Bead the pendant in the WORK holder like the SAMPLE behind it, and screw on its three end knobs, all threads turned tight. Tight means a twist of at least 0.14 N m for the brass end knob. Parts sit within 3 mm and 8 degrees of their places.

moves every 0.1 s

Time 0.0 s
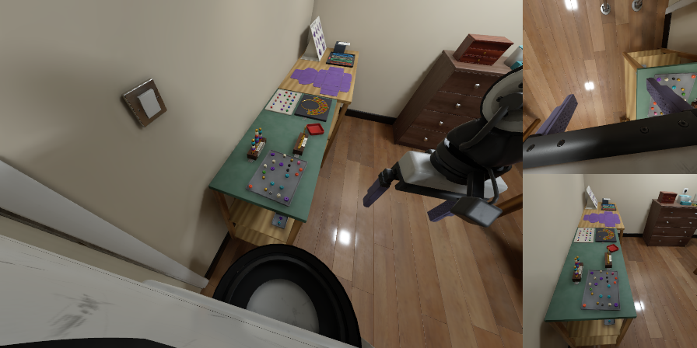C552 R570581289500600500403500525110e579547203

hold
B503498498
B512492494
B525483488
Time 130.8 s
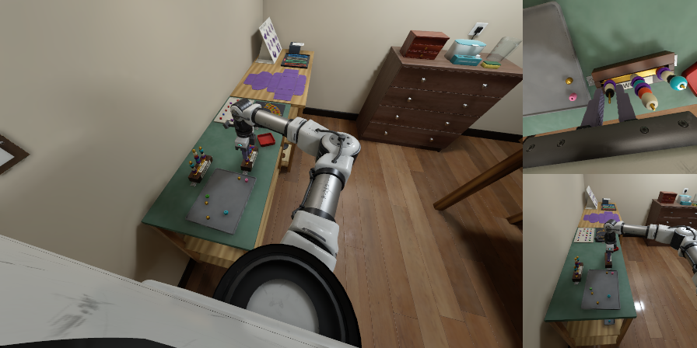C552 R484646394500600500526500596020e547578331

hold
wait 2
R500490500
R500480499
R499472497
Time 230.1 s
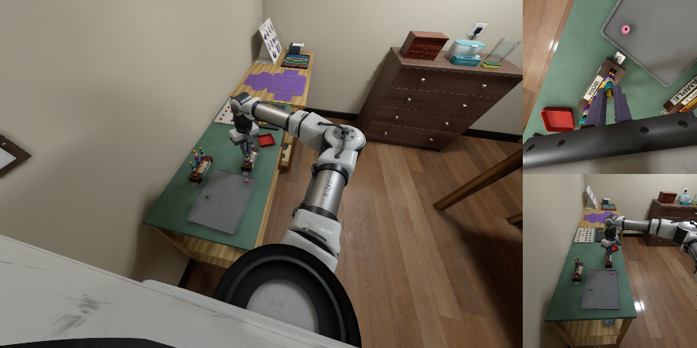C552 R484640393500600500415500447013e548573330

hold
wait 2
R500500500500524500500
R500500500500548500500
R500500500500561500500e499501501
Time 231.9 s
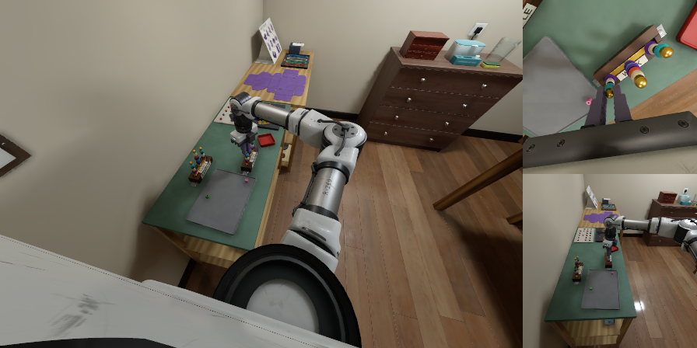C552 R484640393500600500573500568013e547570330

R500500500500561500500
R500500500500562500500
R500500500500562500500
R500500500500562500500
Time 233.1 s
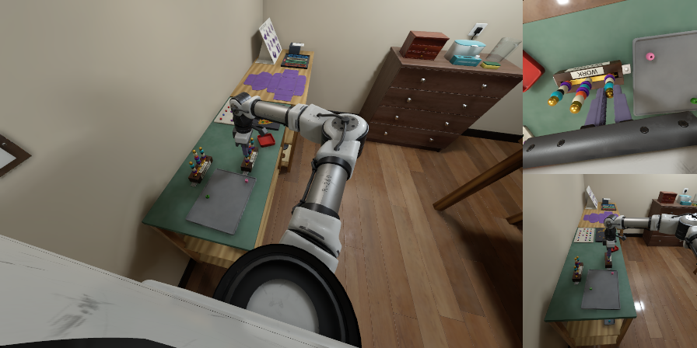C552 R484640393500600500481500402013e547565330

R500500500500515500500
hold
R500500500500496500500
R500499500500476500500
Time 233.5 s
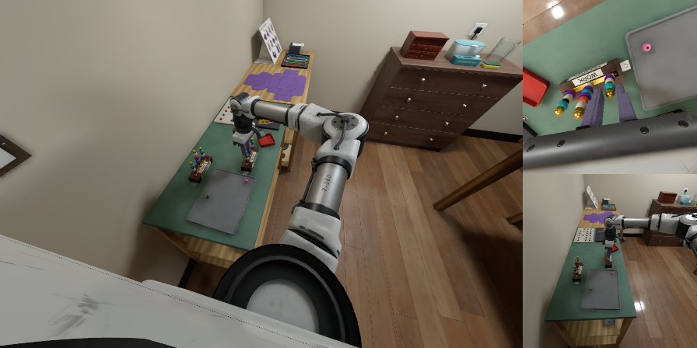C552 R484640393500600500461500408021e546565330

R500500500500453500500
R500500500500441500500
R500500500500439500500
R500500500500438500500
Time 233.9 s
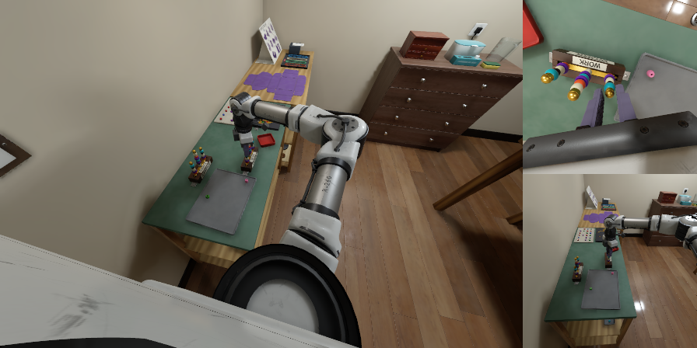C552 R484640393500600500533500406021e547566330

R500500500500438500500
R501500500500438500500
R501500500501438500500
R500500500501438500500
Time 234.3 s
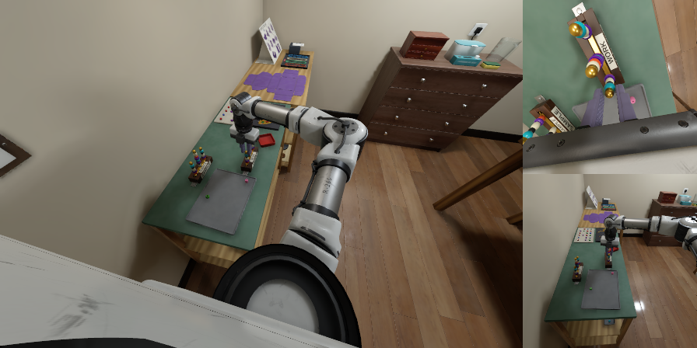C552 R484640393500600500590500456021e547568330

R499500500500439500500
R499500500500439500500
R500500500500438500500
R501500500500438500500
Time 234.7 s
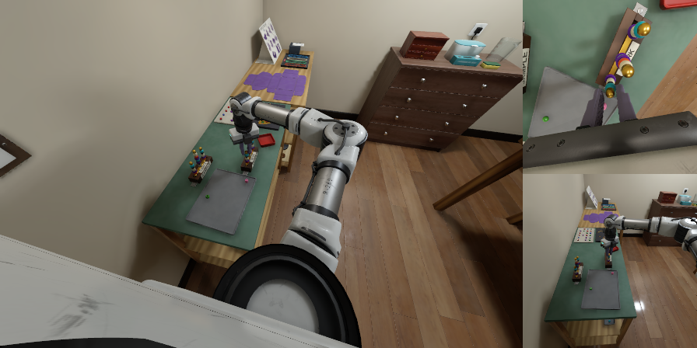C552 R484640393500600500586500550021e548570330

R501500500500438500500
R500500500500439500500
R500500500500439500500
R500500501500438500500
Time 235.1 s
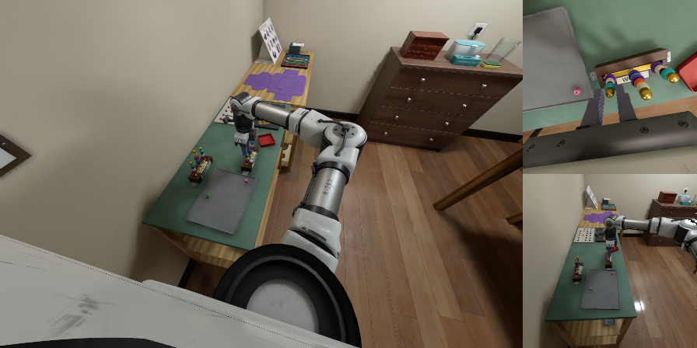C552 R484640393500600500517500599021e548571330

R500500501500438500500
R500500500500438500500
R500500499500438500500
R500500500500438500500
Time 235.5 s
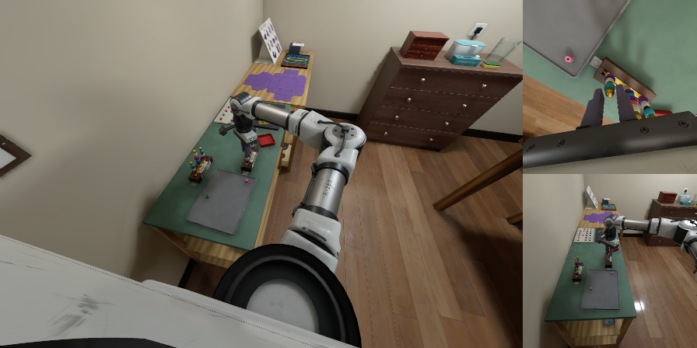C552 R484640393500600500435500576021e548572330

R500500500500439500500
R500500500500439500500
R500500500500438500500
R500500500500438500500
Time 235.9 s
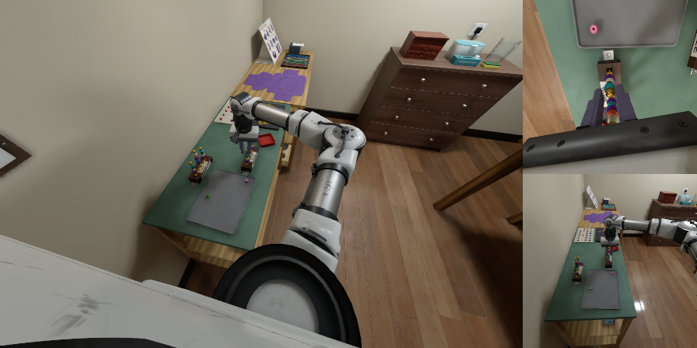C552 R484640393500600500400500499021e548572330

R500500500500442500489
R500500500500463500500
R500500500500485500500
hold
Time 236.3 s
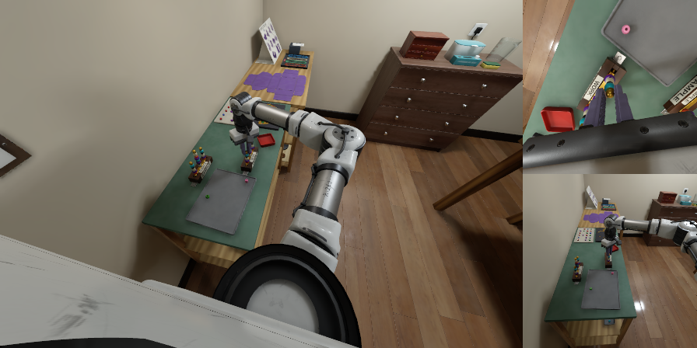C552 R484640393500600500415500447015e548573330

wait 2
R500500500500500500497
R500500500500500500497
R500500500500500500497
R500500500500500500497
R500500500500500500497
R500500500500500500497
R500500500500500500497
R500500500500500500497
R500500500500500500497
hold
R500500500500504500497
R500500500500525500497
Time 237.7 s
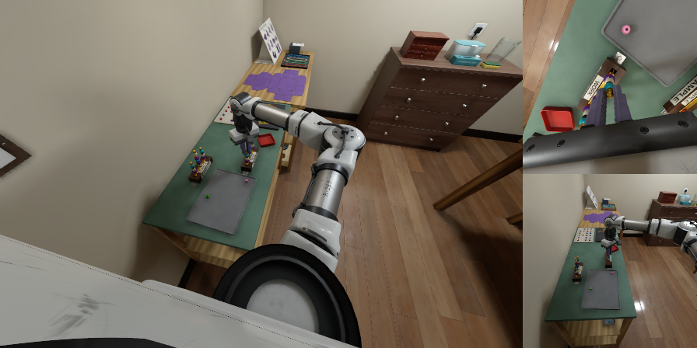C552 R484640393500600500415500448013e548573330

R500500500500547500497
R500500500500559500497e500501500
R500500500500561500500
R500500500500562500497
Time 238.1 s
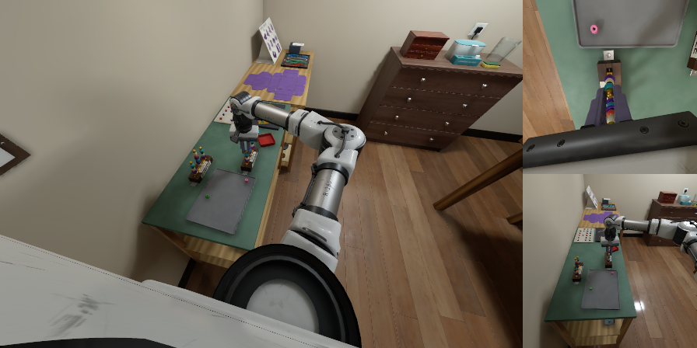C552 R484639393500600500402500519013e548572330

R500500500500562500500
R500500500500562500500
R500500500500561500500
R500500500500561500500e500500500
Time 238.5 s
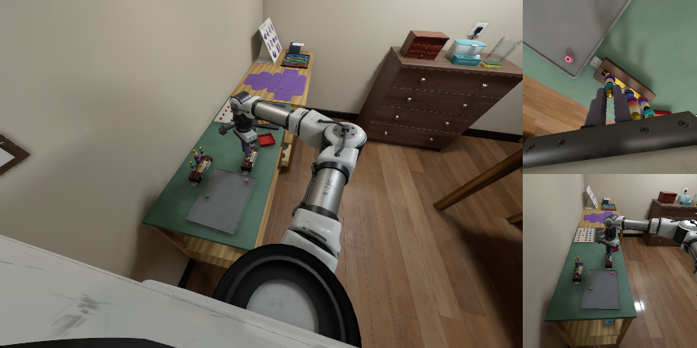C552 R484639393500600500452500588013e548571330

R500500500500562500500
R500500500500562500500
R500500500500562500500
R500500500500562500500
